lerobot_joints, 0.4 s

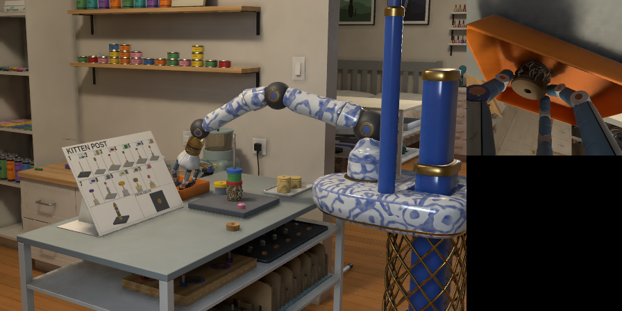R joints -9 68 5 52 -22 36 -54, 783 94 43, 44 -8 -89, 19 98 1, 42, tips 0 -62 149, 10 6 147, -11 8 148. Torso joints 510. Base. Camera -749 2000 620, 55 -81 -19, -83 -56 0
{"j1.pos": -8.6, "j2.pos": 68.2, "j3.pos": 4.6, "j4.pos": 52.4, "j5.pos": -22.4, "j6.pos": 36.2, "j7.pos": -53.9, "grip.pos": 30, "thumb_x.pos": 0.0, "thumb_y.pos": -61.9, "thumb_z.pos": 148.7, "index_x.pos": 10.2, "index_y.pos": 6.1, "index_z.pos": 147.0, "middle_x.pos": -10.8, "middle_y.pos": 7.7, "middle_z.pos": 147.8, "t1.pos": 509.8, "forward.pos": 0.0, "left.pos": 0.0, "turn_left.pos": 0.0}

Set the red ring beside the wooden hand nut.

{"j1.pos": -8.6, "j2.pos": 68.2, "j3.pos": 4.6, "j4.pos": 52.4, "j5.pos": -22.4, "j6.pos": 36.2, "j7.pos": -53.9, "grip.pos": 35, "thumb_x.pos": 0.0, "thumb_y.pos": -70.1, "thumb_z.pos": 147.2, "index_x.pos": 12.2, "index_y.pos": 7.1, "index_z.pos": 147.0, "middle_x.pos": -12.8, "middle_y.pos": 7.7, "middle_z.pos": 147.8, "t1.pos": 509.8, "forward.pos": 0.1, "left.pos": 0.1, "turn_left.pos": 0.0}
